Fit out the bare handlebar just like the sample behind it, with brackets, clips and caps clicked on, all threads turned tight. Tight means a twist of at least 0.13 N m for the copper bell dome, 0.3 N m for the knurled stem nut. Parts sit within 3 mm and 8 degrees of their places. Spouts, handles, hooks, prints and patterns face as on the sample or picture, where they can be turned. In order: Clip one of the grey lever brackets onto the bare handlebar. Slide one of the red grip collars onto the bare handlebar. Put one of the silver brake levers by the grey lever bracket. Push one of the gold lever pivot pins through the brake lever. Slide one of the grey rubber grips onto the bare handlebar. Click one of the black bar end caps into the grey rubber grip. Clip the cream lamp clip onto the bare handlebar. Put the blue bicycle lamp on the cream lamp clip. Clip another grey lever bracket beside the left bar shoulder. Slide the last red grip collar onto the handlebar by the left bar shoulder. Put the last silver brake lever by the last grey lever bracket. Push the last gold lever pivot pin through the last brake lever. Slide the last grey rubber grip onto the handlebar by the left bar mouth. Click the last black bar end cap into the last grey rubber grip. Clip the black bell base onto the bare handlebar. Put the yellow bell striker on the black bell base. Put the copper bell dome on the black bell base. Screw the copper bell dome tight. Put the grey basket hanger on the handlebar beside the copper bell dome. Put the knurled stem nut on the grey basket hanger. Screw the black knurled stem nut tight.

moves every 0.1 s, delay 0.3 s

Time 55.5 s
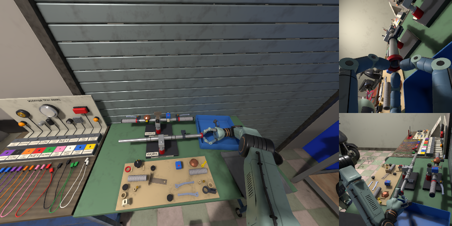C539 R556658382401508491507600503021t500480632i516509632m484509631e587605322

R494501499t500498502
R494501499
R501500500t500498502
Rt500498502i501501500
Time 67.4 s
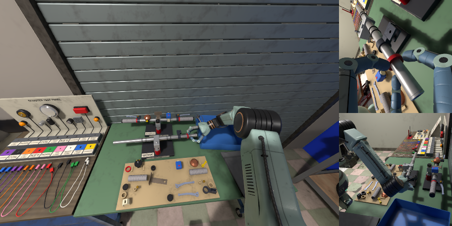C539 R532656381417554491554584507031t500480629i528506637m481513630e568568320

R496500499500499500500t500501501i496500499m502498499
R492500499t500502501i499500501m501499500
R492500500t500503499i497498498m504498498
R495500500t500507497i491495495m510494495
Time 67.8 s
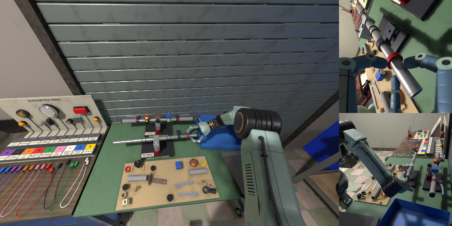C539 R532656381417554491554584507031t500477632i520512632m479512632e568568320

R496500499t500511494i485491490m515491490
R495500499t500508496i488493493m512493493
R490500498t500504498i491496495m508495495
R484500498t500500501i496499498m503497498
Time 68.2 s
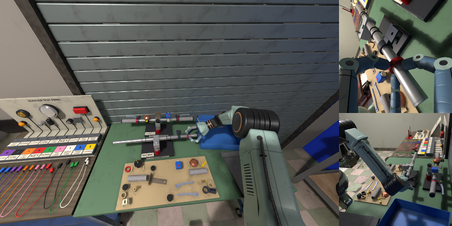C539 R529656381417555490554584508023t500481631i518510631m482510631e566568320

R480501497t500497502i496499499m502498500
R476501497t500498501m503497500
R475501496t500500499i495496500m505496500
R477501496t500503498i493495498m508495498
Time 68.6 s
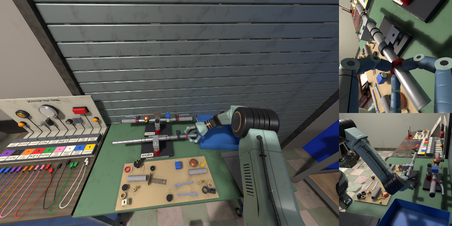C539 R526656380417555491554584508024t500483630i518511629m482511629e564567320

R482502497500499501500t500503498i492494498m508495497
Rt500503499i491493497m509494497
R489501498
R498500500500500500500
